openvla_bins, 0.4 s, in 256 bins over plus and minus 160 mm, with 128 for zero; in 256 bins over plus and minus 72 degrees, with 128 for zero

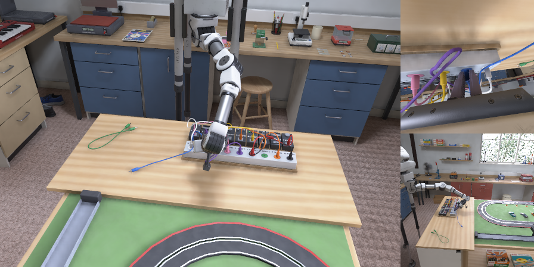R 14 56 1328, -16 10 98, -98 9 -17, 11. Base. Camera 890, 2 -81 -58

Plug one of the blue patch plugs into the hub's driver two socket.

128 128 128 128 128 128 60 128 128 128
